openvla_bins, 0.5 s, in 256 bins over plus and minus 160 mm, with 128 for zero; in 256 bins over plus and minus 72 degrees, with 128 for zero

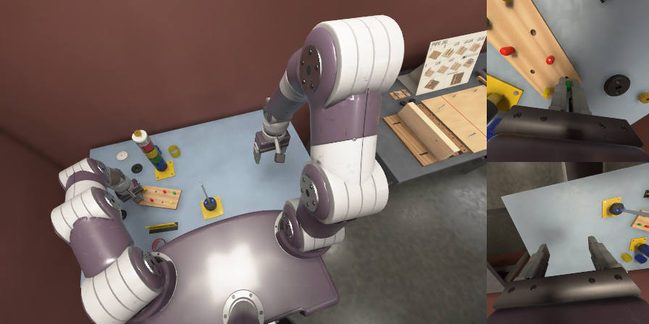R 88 -21 705, 0 49 87, -95 26 -15, 76. L -503 173 986, 0 49 87, -77 55 -31, 12. Base. Camera 995, 0 -49 -87

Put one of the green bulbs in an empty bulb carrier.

128 128 128 128 128 128 205 65 156 99 129 118 110 0 128 128 128
